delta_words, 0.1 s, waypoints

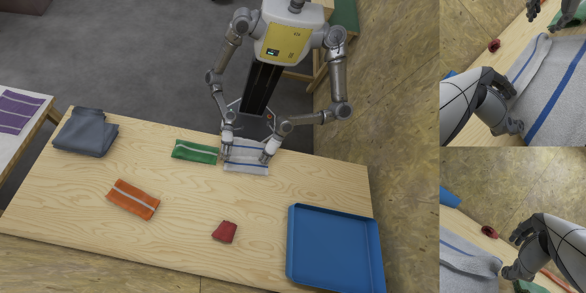R 120 1087 442, -11 67 -73, -10 -74 -66, 54, tips 13 16 134, 24 86 135, 6 86 135, -12 86 131. L 354 1128 473, -1 100 -7, 51 6 86, 54, tips 13 -16 134, 25 -85 135, 7 -85 135, -11 -86 131. Base. Camera 1150, 7 90 42, 100 -8 0

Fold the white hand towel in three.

R right 11 up 1 near 3 tipaway 0 open 1t500500500i500500500m500500500r500500500 L right 0 close 1t500500500i500500500m500500500r500500500 B499500499
